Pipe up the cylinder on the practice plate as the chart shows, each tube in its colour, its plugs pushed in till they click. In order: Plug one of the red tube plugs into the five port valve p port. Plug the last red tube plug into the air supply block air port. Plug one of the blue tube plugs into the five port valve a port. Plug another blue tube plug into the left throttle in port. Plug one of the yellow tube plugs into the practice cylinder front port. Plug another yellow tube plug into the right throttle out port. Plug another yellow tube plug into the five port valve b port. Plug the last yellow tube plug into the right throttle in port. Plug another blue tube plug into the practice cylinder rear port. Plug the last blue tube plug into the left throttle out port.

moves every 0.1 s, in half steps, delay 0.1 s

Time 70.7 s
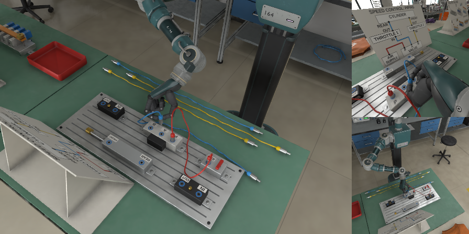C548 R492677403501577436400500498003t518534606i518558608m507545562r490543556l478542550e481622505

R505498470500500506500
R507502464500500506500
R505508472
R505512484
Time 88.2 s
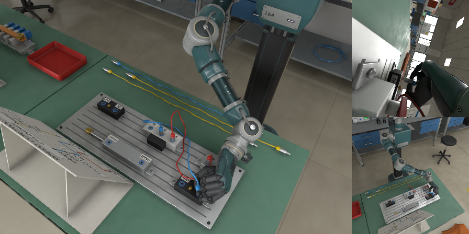C548 R517680344410537479519493402002t518534606i519557609m507545562r490543556l478542551e523626445

R506506504498500500500t503525483i506476481e502522506
R504508504m500500499r500501499e502520506
R502512504498500500500t504524485
R502516504498500500500
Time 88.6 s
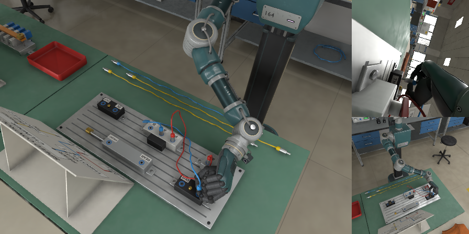C548 R517680344410537479519491402000t517536605i518557608m507545564r490543557l478542551e523628446

R502520506496498500500
R502526508496500500500
R502534508498500500500
R502538508
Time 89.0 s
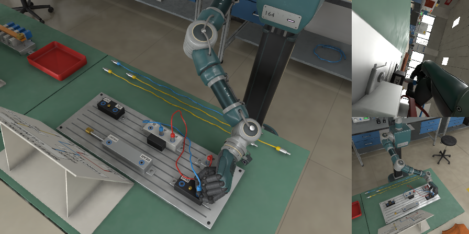C548 R517682345410536477520488403000t516536605i518558608m507545563r490543556l478542551e523630447

R504528508
hold
hold
R504512506
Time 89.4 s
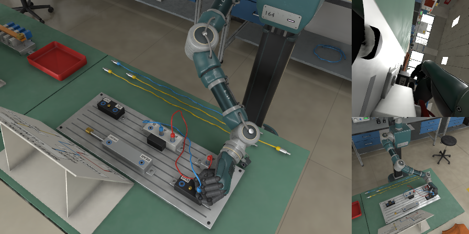C548 R517685345410536477519488403000t515538603i518558609m507545563r490543556l478542551e524632447

R504504504504500500500
R502498504506500500500
R502492502506498502500
R502492502
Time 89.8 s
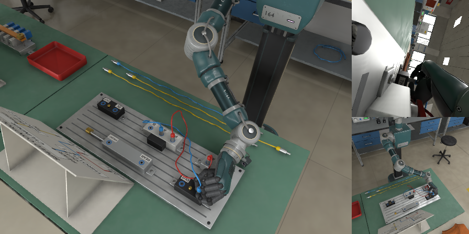C548 R517684345410537478519490402000t516538604i518558609m507545562r490543556l478542551e524632447

R502494504502500502500
hold
hold
R502496502t504521487
R502498502t503514492i504481486m500500502r500499501l501499501
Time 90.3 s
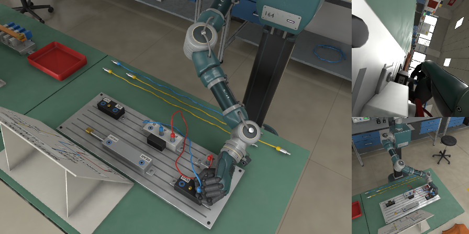C548 R517684345409537479520492402000t517538604i518558609m507545563r490543556l478542551e523631447

R508496504t501501500i501496495m500499505r500499504l501498505
R516492507t501491503i499508498m500497508r500496507
R528484509t501490502i499509498m500499509r500498507
R540470512t500488502i499508498m500500507r500499505l500500502
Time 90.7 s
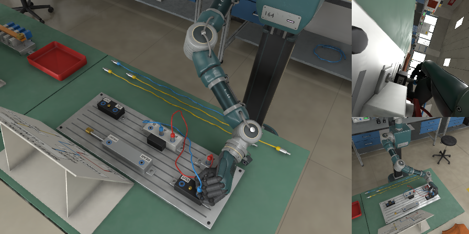C548 R518683345409537479519492402005t517533606i518563608m507543569r490540562l479540556e523631447

R542448512498500496500t500491501i500504500r500500502l500500502e494472492
R540428512498502490500i500501500r500500502
R535416517497508476500t500498500i500499500l500500502
R531420527496512462500t500503499i500499500
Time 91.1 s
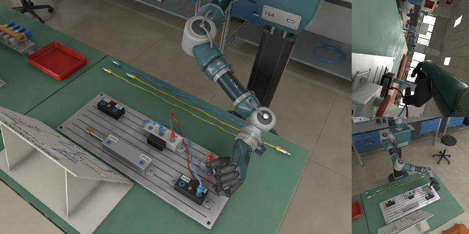C548 R527671347411541479518490402018t518522607i517568607m507543574r490540566l478540558e521626446

R532440541492514454500
R534464553492516452500t500503500l501499501
R536482561494516450500e469510525
R537492564494516450500e471516527
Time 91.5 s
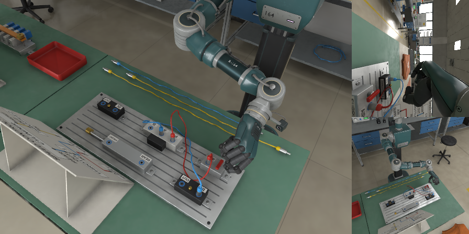C548 R534661357428568485503480402015t518526606i517568607m507543574r490540566l479539560e514622450

R537498566492516452500e473526531
R537504566492516452500e475534533
R537508566494516452500
R537510566494516450500
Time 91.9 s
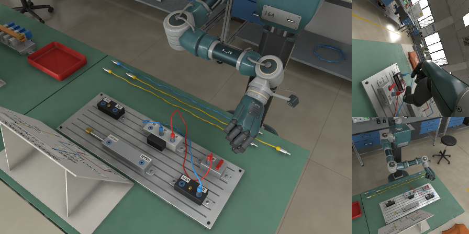C548 R542662370455588486484477404015t518526607i517568607m507543574r490540566l479539560e508627456

R535512563494514450500
R535518563494514452500
R535522563494516452500
R536528561494516452500e488554558
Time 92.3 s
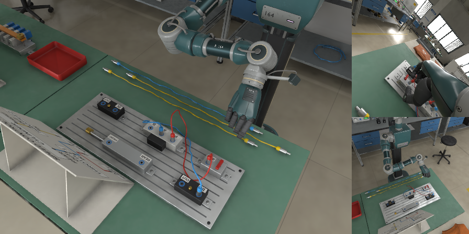C548 R551665384487598484466481408015t518526607i517568607m507543574r490540566l479539560e504638466

R534534557494514452500
R530542555492514452500
R528554549492516450500
R524564543494514454500
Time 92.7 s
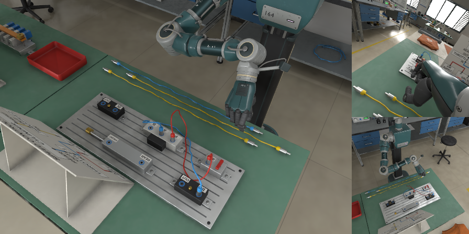C548 R559673396520596478451491414015t518526607i517568607m507543574r490540566l479539560e502650479

R519568529495510466500e505546574
R511566518497506478500e506532556
R506548508498504490500e505520534
R504530504e503510518
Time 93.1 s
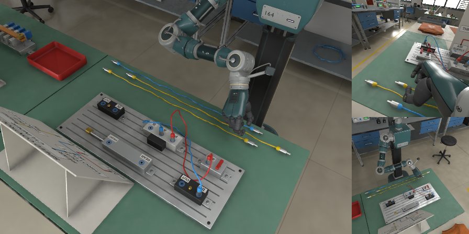C548 R562686401539588473444500417015t518526607i517568607m507543574r490540566l479539560e504661495

R504512500
R502504500500500500500
R502500500
hold
hold
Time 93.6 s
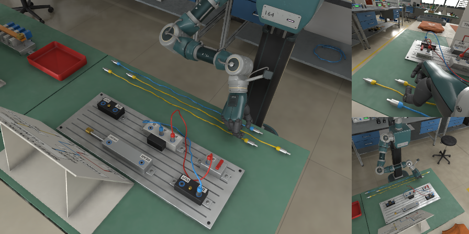C548 R563689401540588473443500418015t518526607i517568607m507543574r490540566l479539560e504662497

R512510488500498500500
R521522479
R521532479500498500500
R515536485
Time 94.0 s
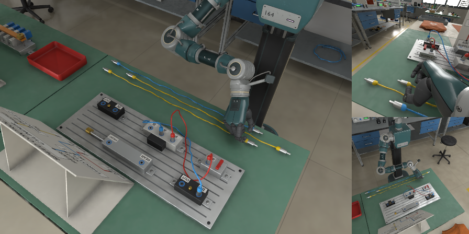C548 R565692399540588473444500417015t518526607i517568607m507543574r490540566l479539560e506663495

R508532492
R504524498
R504516500
R502510500
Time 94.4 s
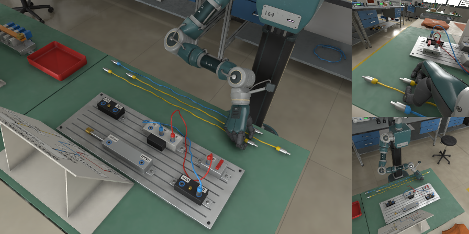C548 R566698397540588473444500417015t518526607i517568607m507543574r490540566l479539560e509666495

Rt499501500
Rt499500500
Rt499503499i500496499m500500498r500500498l500500499
Rt500507498i501493498m500500497r500500497l500500497
